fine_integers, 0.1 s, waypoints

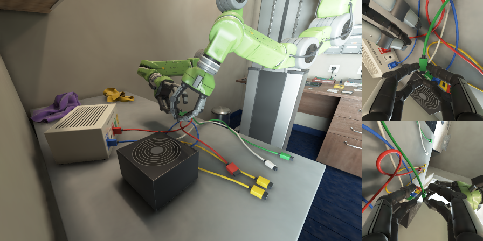R 542 -90 133, 14 91 -38, -23 41 88, 23, tips 18 -20 146, 18 20 146, -18 20 146, -18 -20 146. L 597 -22 133, 35 -34 -87, -44 77 -47, 11, tips 18 14 146, 18 -13 146, -18 -5 145, -18 5 145. Base. Camera 913 319 325, -62 -66 -41, -72 69 -2
54158,-9031,13326,-1730,24183,15749,2346,1823,-1989,14625,1842,1957,14638,-1842,1960,14626,-1842,-1986,14637,59693,-2224,13257,-7655,27129,-6313,1074,1789,1372,14603,1842,-1303,14564,-1842,-524,14527,-1842,498,14543,0,0,0

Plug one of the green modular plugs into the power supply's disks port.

54179,-7941,12822,-1754,24182,15707,2365,1824,-2007,14631,1842,2038,14656,-1842,1988,14634,-1842,-1996,14633,59626,-2257,13238,-7661,27131,-6317,0,1808,-130,13932,1942,792,13552,-1842,1421,13404,-1842,-1458,13416,-2,-6,0
